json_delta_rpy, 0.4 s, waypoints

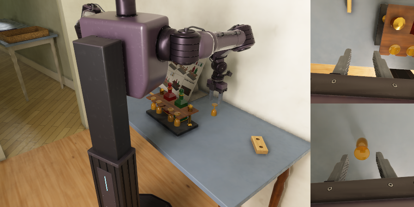R 561 -195 100, 0 0 -100, -39 -92 0, 52. L 441 198 203, 0 0 -100, -39 -92 0, 42. Base. Camera -663 -571 780, 73 47 -49, 53 -85 -3

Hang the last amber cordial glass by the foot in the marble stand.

{"right": {"position": {"x": 1.7, "y": -0.5, "z": -20.4}, "rotation": {"roll": 0.0, "pitch": 0.1, "yaw": 0.0}}, "left": {"position": {"x": 0.2, "y": -0.1, "z": -0.1}}, "base": {"forward": 0.1, "left": 0.0, "turn_left": 0.0}}
